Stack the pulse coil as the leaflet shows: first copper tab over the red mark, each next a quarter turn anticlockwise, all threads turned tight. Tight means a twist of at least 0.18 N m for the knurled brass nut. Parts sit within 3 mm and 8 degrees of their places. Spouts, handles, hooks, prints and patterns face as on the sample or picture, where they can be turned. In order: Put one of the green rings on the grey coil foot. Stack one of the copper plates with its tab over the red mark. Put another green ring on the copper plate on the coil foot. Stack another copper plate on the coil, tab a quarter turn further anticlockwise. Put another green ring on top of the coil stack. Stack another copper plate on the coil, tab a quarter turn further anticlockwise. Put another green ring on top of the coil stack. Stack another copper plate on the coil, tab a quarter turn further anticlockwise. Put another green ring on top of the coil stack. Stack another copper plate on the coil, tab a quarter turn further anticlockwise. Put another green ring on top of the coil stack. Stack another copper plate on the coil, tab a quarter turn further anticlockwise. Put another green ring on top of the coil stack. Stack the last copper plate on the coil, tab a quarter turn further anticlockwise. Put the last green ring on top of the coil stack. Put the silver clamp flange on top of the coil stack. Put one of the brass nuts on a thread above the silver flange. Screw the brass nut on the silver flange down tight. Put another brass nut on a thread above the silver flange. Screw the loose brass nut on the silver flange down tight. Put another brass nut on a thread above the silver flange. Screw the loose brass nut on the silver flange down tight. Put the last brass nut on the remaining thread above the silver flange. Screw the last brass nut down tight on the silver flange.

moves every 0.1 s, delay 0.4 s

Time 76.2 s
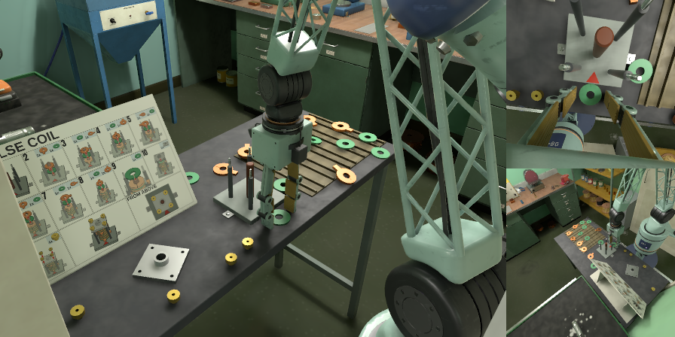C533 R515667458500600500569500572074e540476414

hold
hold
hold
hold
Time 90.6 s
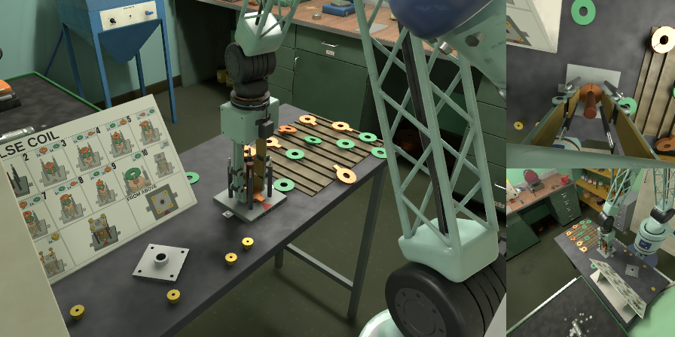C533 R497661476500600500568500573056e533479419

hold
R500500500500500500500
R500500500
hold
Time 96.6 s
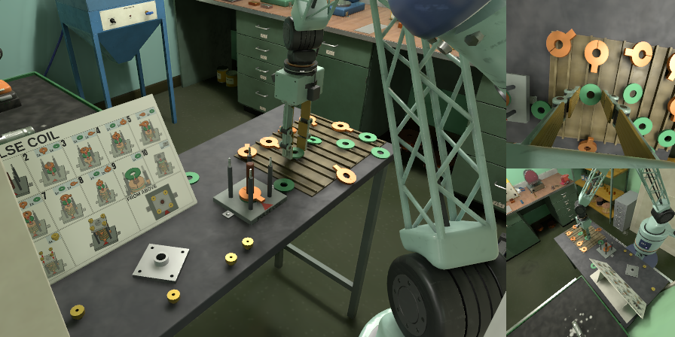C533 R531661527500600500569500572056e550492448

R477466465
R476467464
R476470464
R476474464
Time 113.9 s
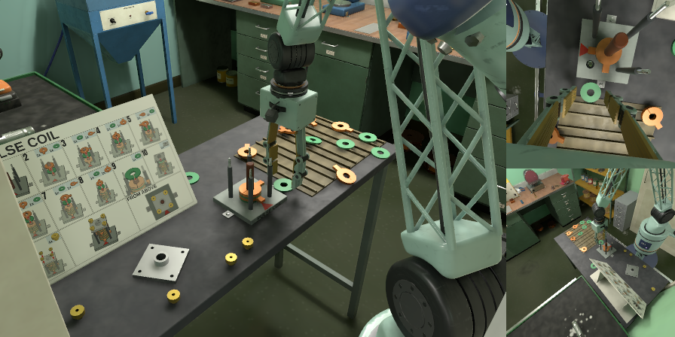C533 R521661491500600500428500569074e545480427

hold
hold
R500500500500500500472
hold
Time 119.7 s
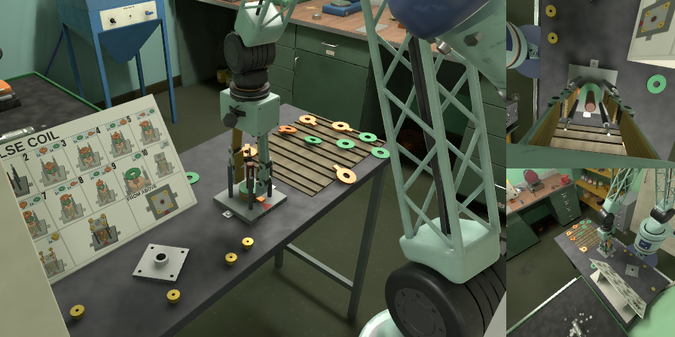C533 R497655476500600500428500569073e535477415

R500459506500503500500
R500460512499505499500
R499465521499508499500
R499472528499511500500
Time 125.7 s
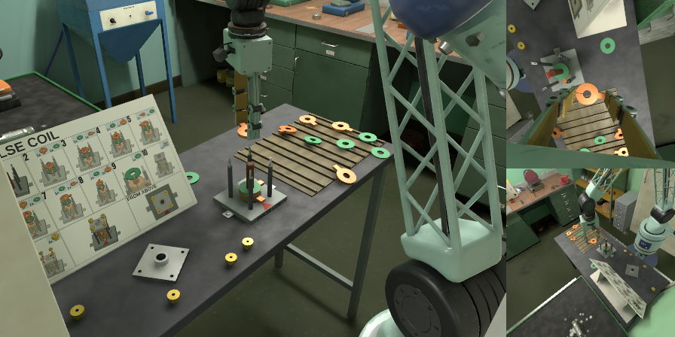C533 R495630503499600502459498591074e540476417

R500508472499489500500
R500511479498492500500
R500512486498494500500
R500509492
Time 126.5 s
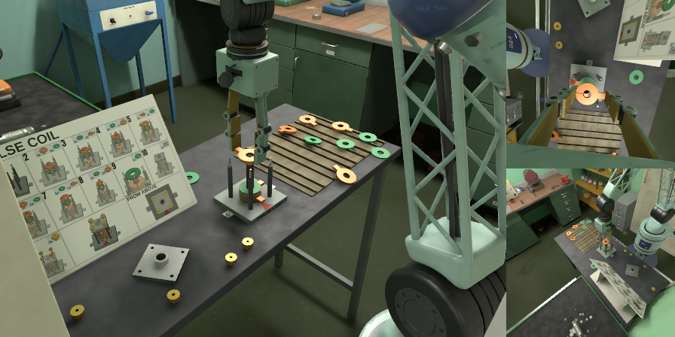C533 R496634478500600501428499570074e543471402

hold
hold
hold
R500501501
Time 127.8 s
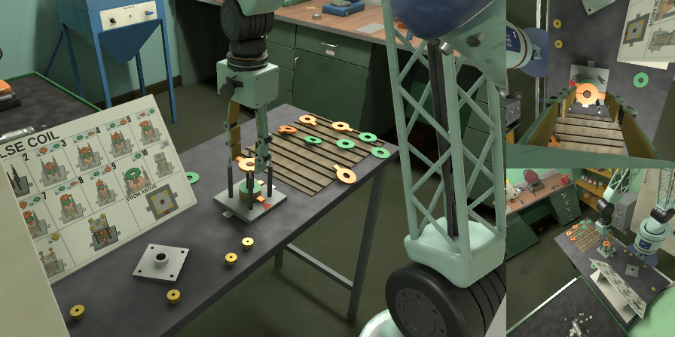C533 R496641477500600500428499569074e541472406

R500511500
R500505500
R501501500
hold
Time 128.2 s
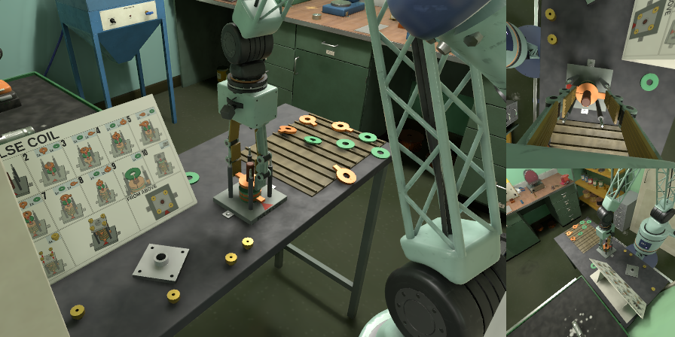C533 R496653477500600500428500569074e536476413

R500500500
hold
R500501500500500500511
hold
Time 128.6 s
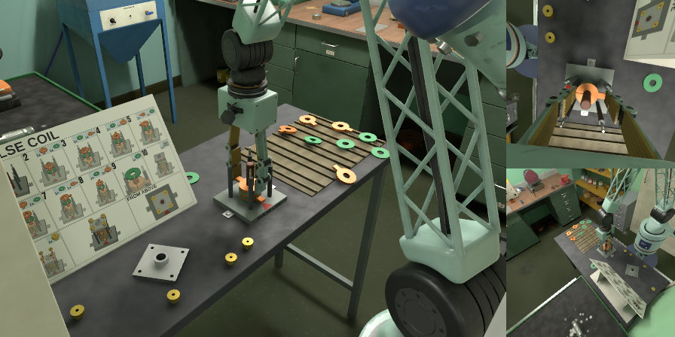C533 R496655477500600500428500569074e535477416

hold
hold
hold
hold
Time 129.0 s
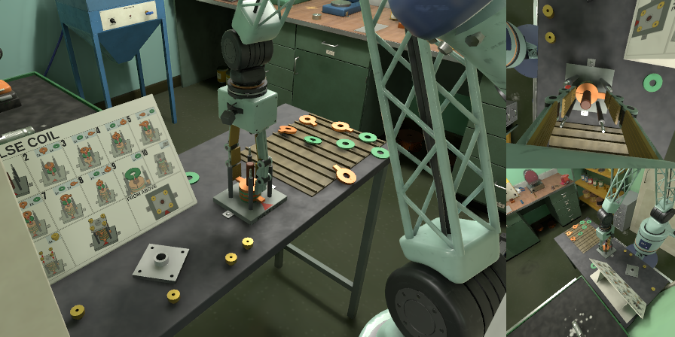C533 R496655477500600500428500569082e535477416

R500496500
R500490500
R500482500
R500475500
R500467500
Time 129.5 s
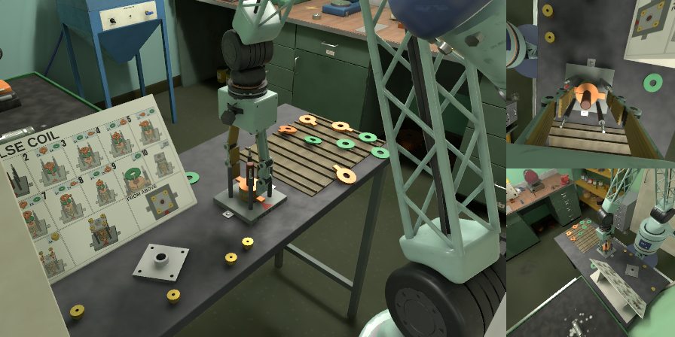C533 R496655477500600500428500569085e535477416

R500462501
R502466502
R505474504
R510484509
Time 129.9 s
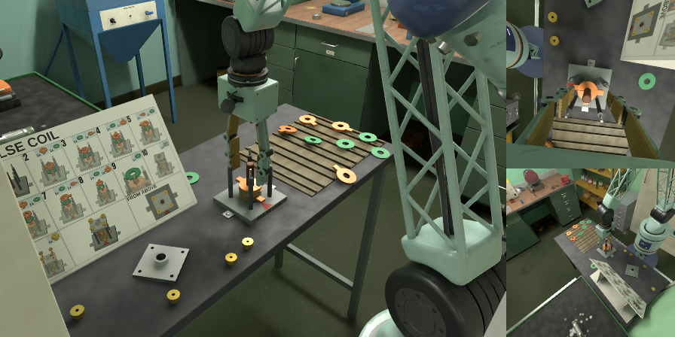C533 R496646477500600500428499569085e538475411

R516491515
R523497521
R529500525
R533501528
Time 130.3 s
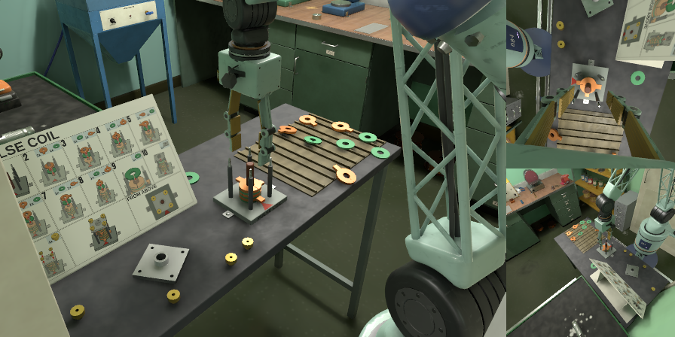C533 R497633479499600501428499569085e544471402

R534500529
R534500529
R534500530501500498500
R534500530
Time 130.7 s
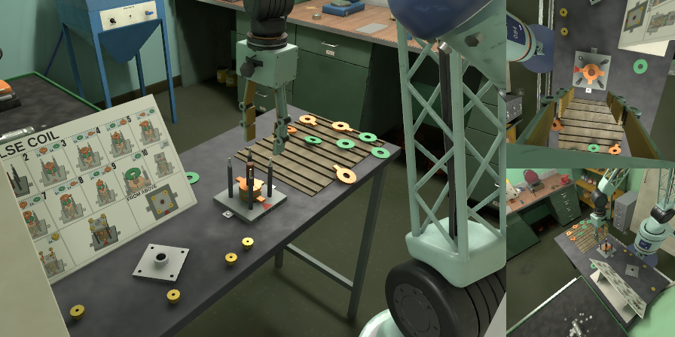C533 R508631488499600500428499569085e548471406

R534501529
R535500530
R534500530
R534501530
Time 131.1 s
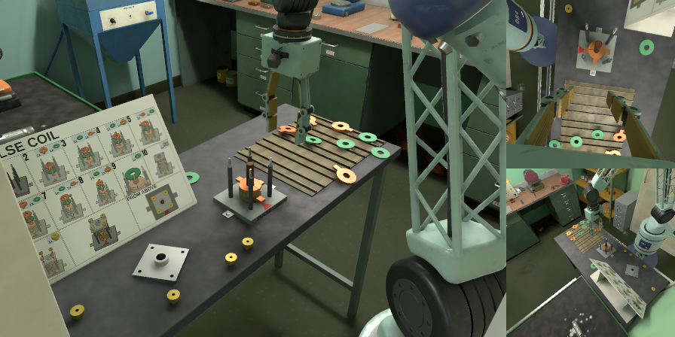C533 R522631501499600499428500569085e552473413

R534502530
R535506529
R534511530
R534520530
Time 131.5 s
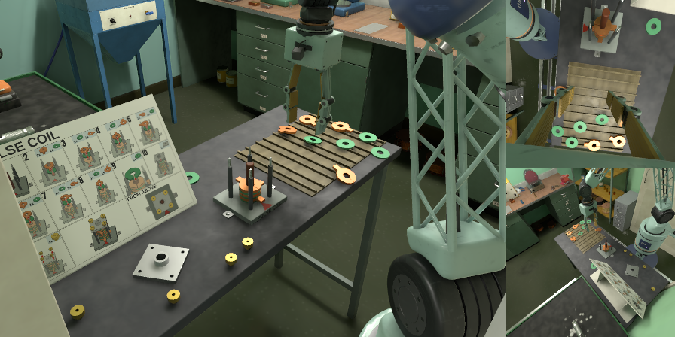C533 R537631513499600499428500569085e557475421

R534527530
R534535530
R533537528
R528536525
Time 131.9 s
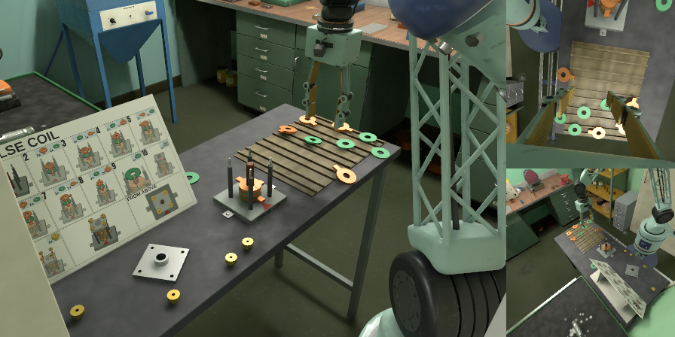C533 R552634526499600499428500569085e563480430

R523529520
R516521514
R511514509
R504507505
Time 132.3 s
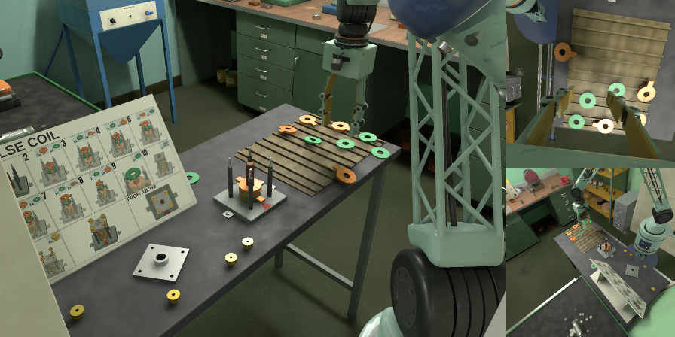C533 R566649538499600498428500569085e569488446

R501504502
hold
hold
hold
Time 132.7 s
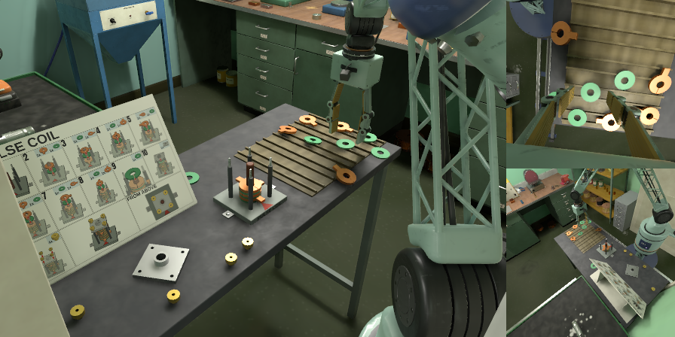C533 R572657543499600499428500569085e572495455

R500503500500500500488
R500506500
R500510500
R500512500
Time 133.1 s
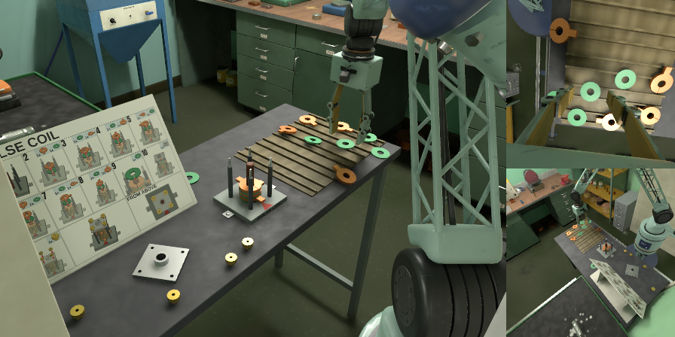C533 R573658543500600500428500569085e572495455

R500511500
R500507500
hold
hold
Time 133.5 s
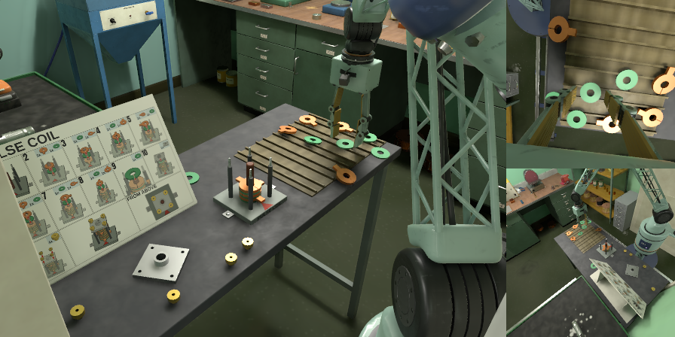C533 R573661543500600500428500569074e572496457

hold
R500500500500500500472
hold
hold
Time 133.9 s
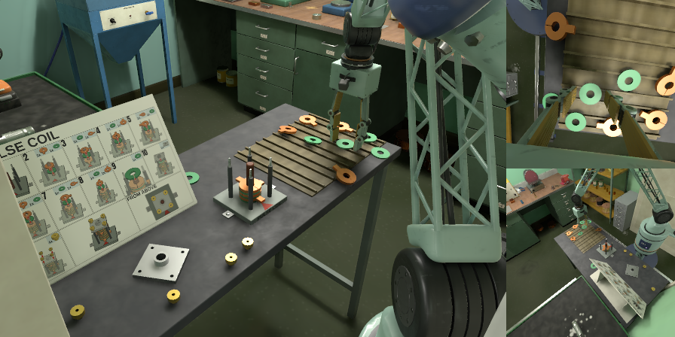C533 R573663544500600500428500569074e572497458

hold
hold
hold
hold
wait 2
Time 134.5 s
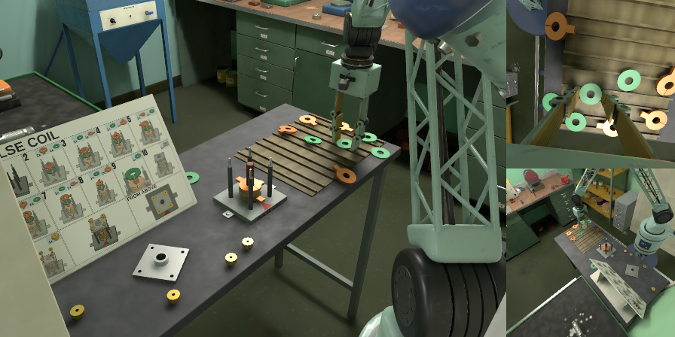C533 R573663544500600500428500569057e572497458

R499499499
R497497498
R493493493
R487490488
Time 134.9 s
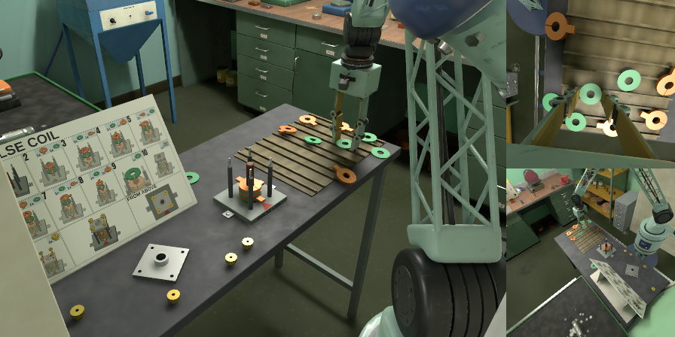C533 R573663544500600500428500569056e572497458

R478486480
R471484475
R467480470
R465478467
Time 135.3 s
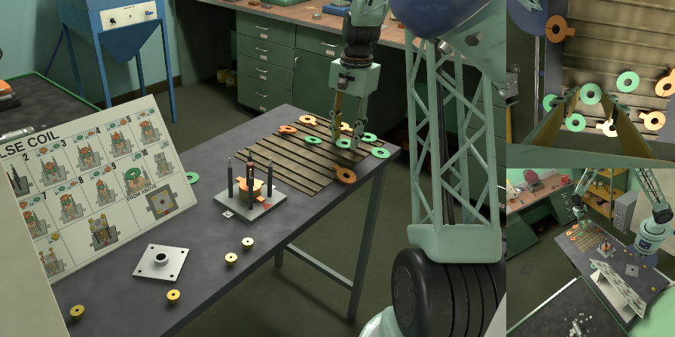C533 R571662542500600500428500569056e571496457

R463475466
R462474467
R463474467
R463475467
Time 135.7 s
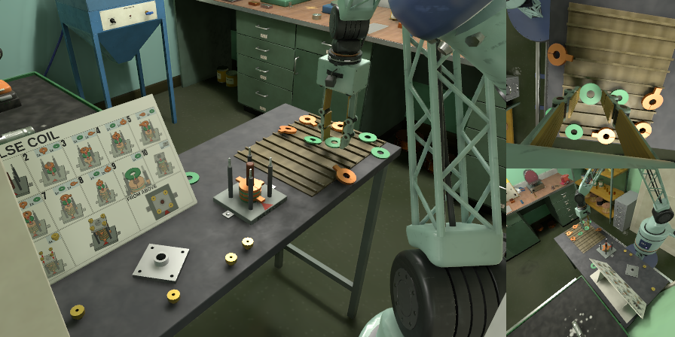C533 R560655532501600501428500569056e565489446

R463476467
R463477466
R463480466
R463482467
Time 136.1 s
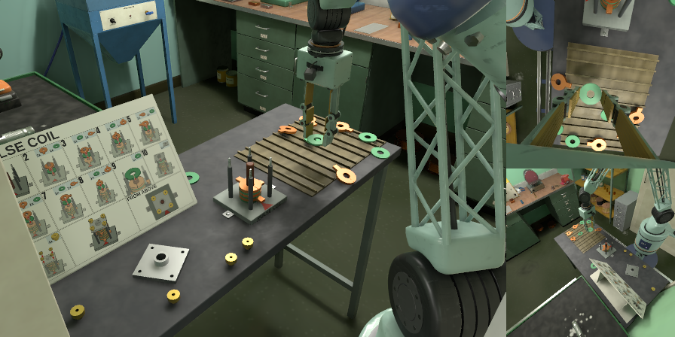C533 R544644518501600502428500569056e558480431

R463487467
R462489467
R462494467
R464497467
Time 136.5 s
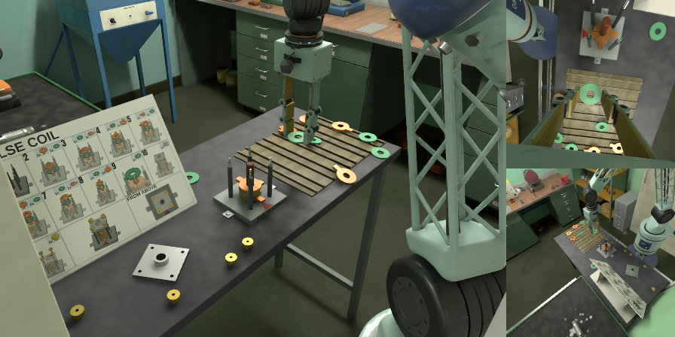C533 R528635503501600502428500569056e554474416

R466502469
R470505473
R477510480
R484512487
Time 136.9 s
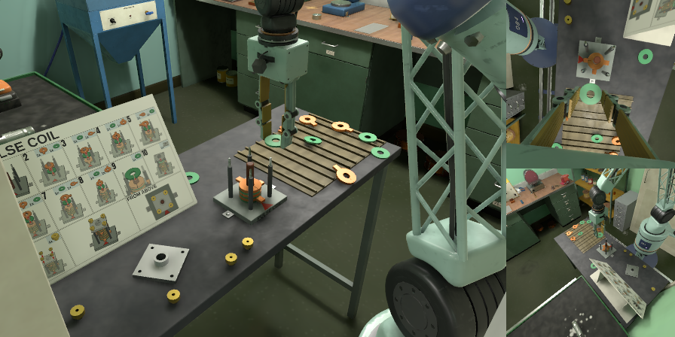C533 R512630489502600502428500569056e549471405

R492511494499500502500
R497508498
R500504500
hold
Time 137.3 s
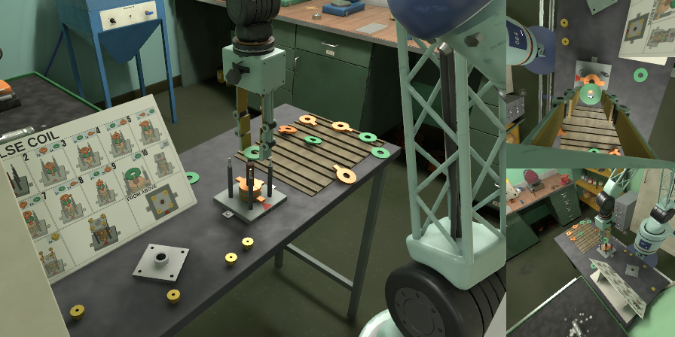C533 R499632477502600501428500569056e545470400

R500500500
hold
hold
hold
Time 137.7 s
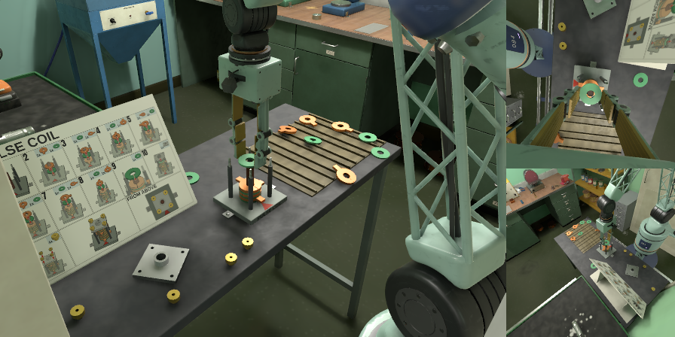C533 R497636476500600500428500569056e544471402

R500501500
R501503500
R501505500
R500507500
R500511500
R500517500
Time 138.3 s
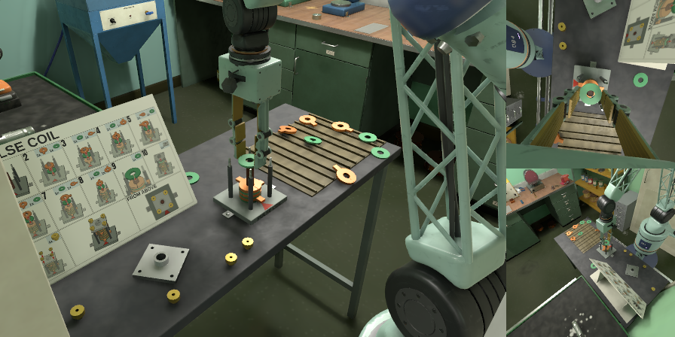C533 R497636476500600500428500569056e543471402

R500524500
R500528500
R500526500
R500519500
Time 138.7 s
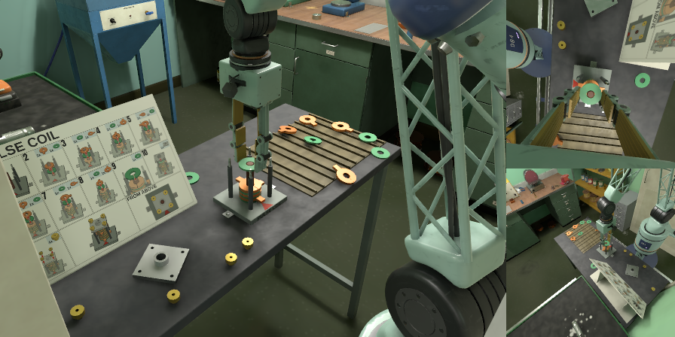C533 R497639476500600500428500569056e542472404

R500512500
R500506500
hold
hold
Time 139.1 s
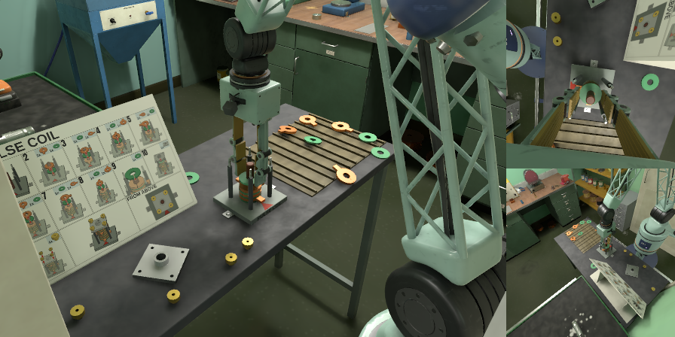C533 R497650476500600500428500569056e538475411

R500501500500500500512
hold
hold
hold
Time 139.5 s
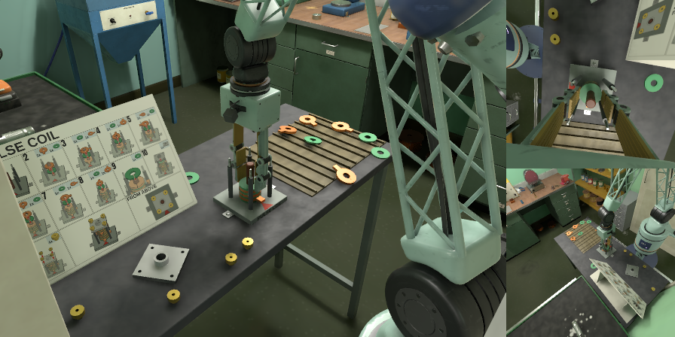C533 R497653476500600500428500569056e536476413

hold
hold
R500495500500500500506
R500490500
R500481500
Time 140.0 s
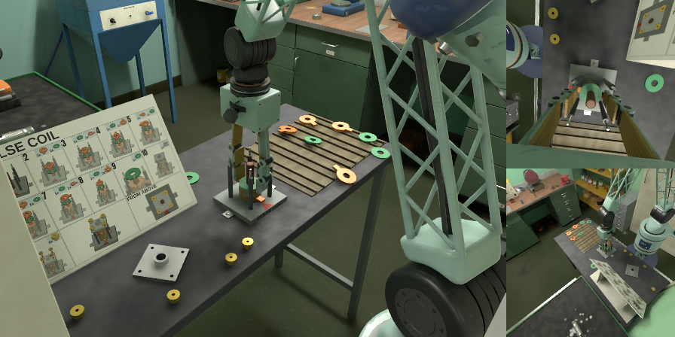C533 R497653476500600500428500569068e536476414

R500474500
R501466501
R501461503
R503458508499500500500
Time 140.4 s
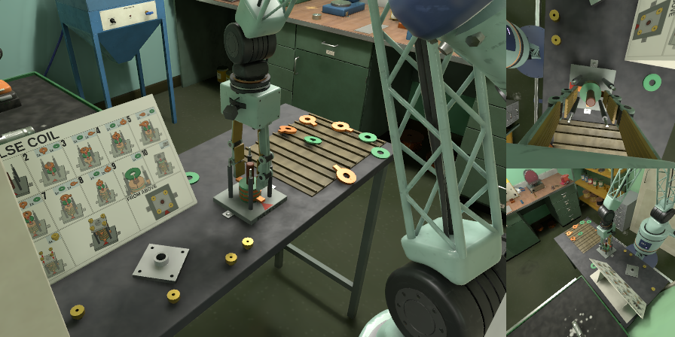C533 R497650476500600500428500569068e537475412

R505459515499500501500
R509466525498500501500
R512473532498500501500
R513483540498500501500
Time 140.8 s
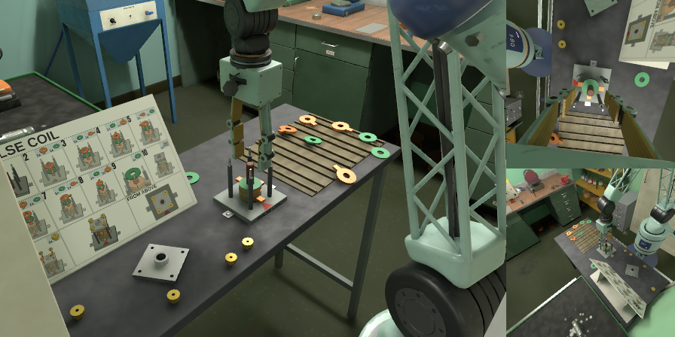C533 R498635477500600500428499569074e543471403

R515490542498499501500
R515497544498499502500
R516501544498500502500
R516501545499500501500
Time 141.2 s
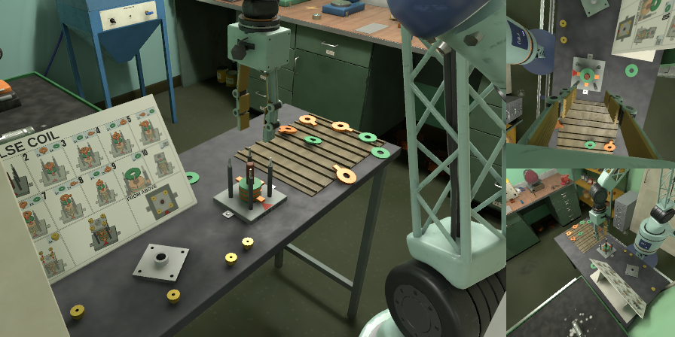C533 R502621488497600498428499569074e548470401

R515501544499500501500
R515502543500500502500
R516505544500500502500
R516510543500500502500
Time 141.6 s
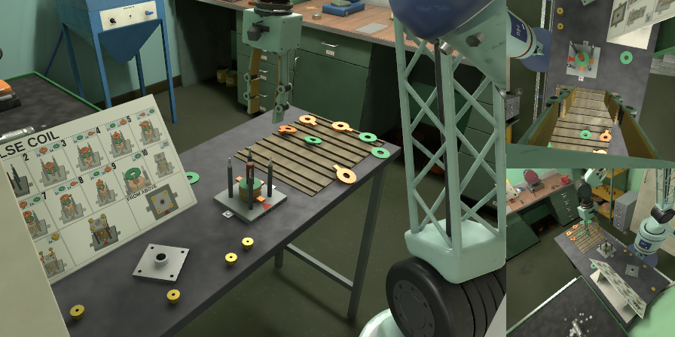C533 R508619506494600494427500568074e549474415

R515517544499500502500
R515526543
R515534544500500501500
R515539543500500502500
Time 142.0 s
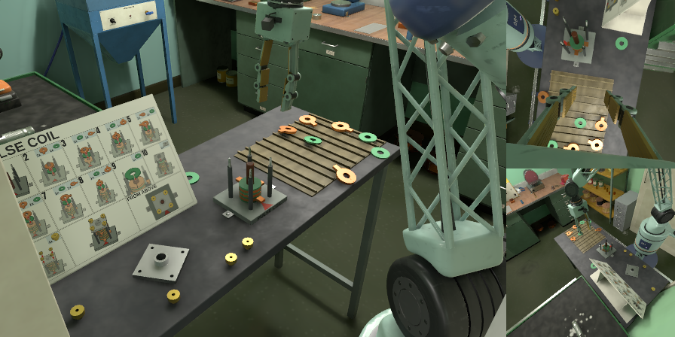C533 R515620525491599491427500568074e550481430

R516542543500500502500
R515543542500500502500
R514542541500500502500
R513538536501500502500
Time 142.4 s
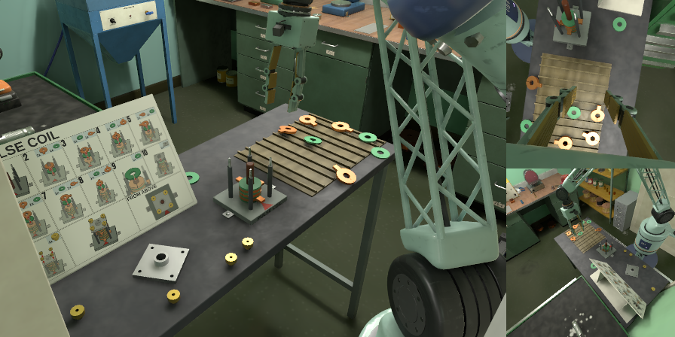C533 R521632543489599487426500568074e552492449

R511531530501500502500
R507522521
R504515514
R501508506
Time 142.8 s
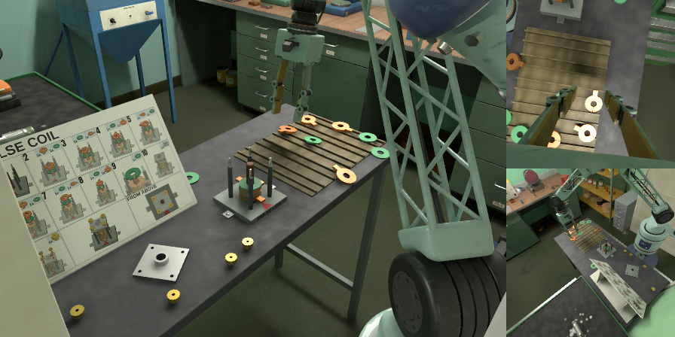C533 R528649561486598484426500567074e554508469

R501503502
R500502500
hold
hold
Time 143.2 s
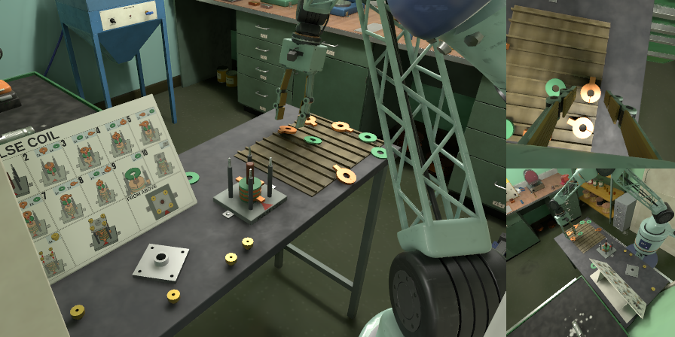C533 R530658569484597484426499567074e557519480

R500502499
R499506499
R498511498
R498513498
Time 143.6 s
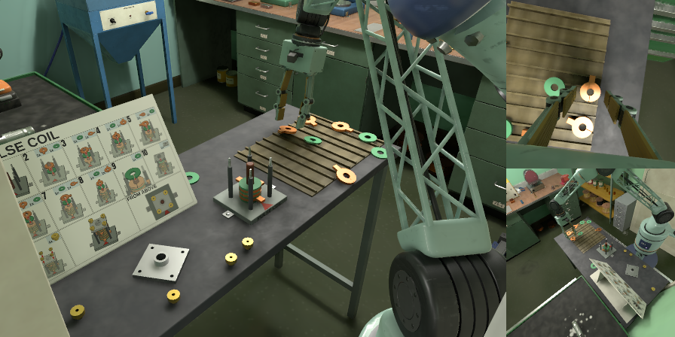C533 R530658569484598485426499567074e557519480

R498511498
R499507499
R500503499
R500501500
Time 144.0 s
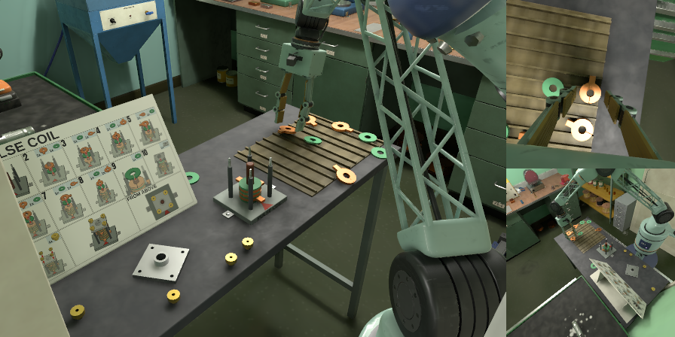C533 R530662569484598485426499567074e556519480

hold
hold
R500501500500500500472
hold
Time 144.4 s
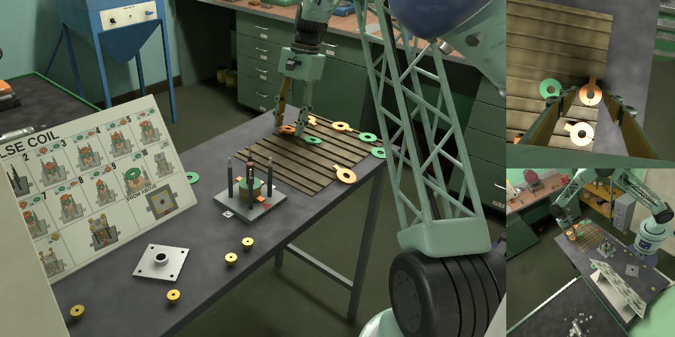C533 R530664568484598485426499567074e556520481

hold
R499501500500500500500
R499501500
hold
hold
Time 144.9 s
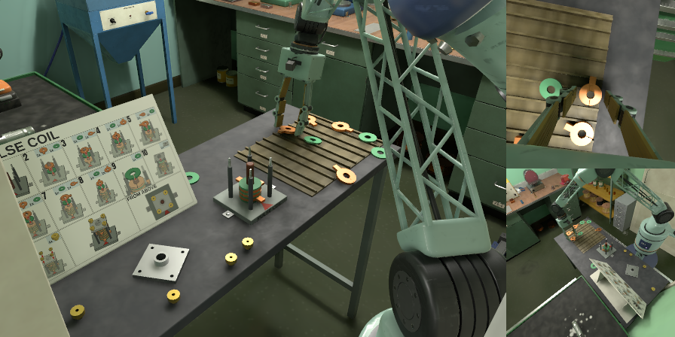C533 R530664568485598485426499567069e556520481

hold
hold
hold
R500497500
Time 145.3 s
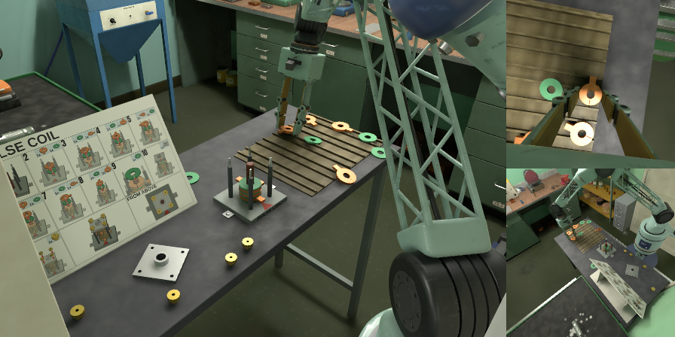C533 R530664568485598485426499567057e556520481

R499492498
R497481493
R495472487501500499500
R493463478
R490458470501500498500
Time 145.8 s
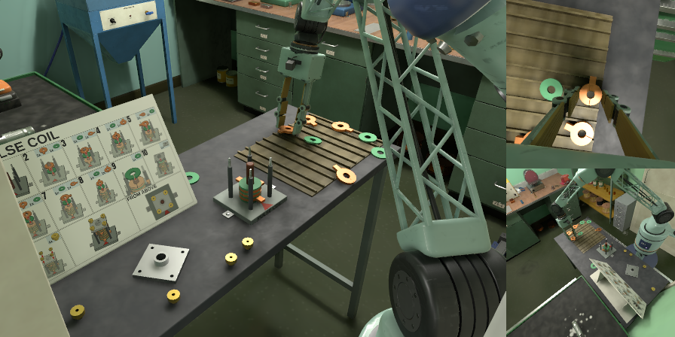C533 R530663568485598484426499567056e556520481

R488456463501500498500
R485457458501500498500
R485463457500500498500
R485470457499500498500
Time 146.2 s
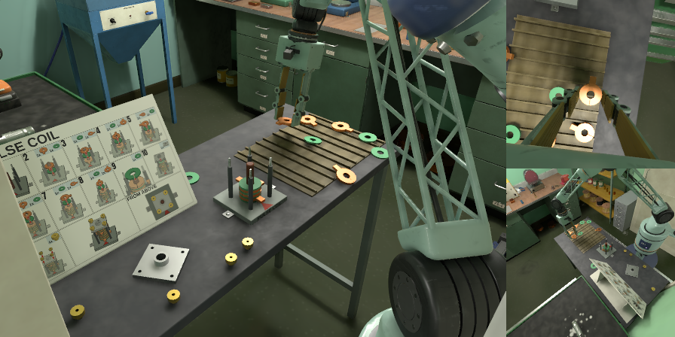C533 R527651561486598487426498567056e555512473

R485480457499500498500
R485488456500500498500
R485494457500500498500
R485497457500500498500
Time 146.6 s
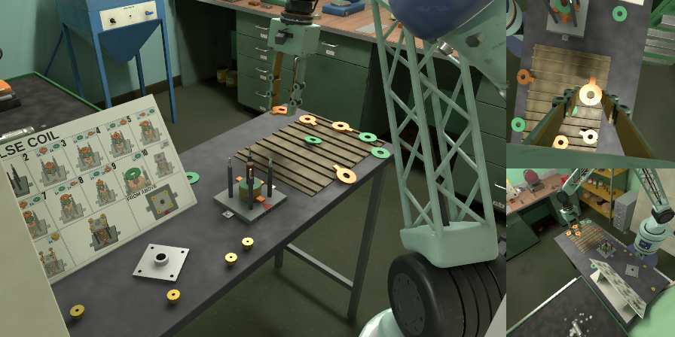C533 R521634544489599491426498568056e552494453

R485499457500500498500
R485500457500500498500
R485499457500501498500
R485499457500501498500
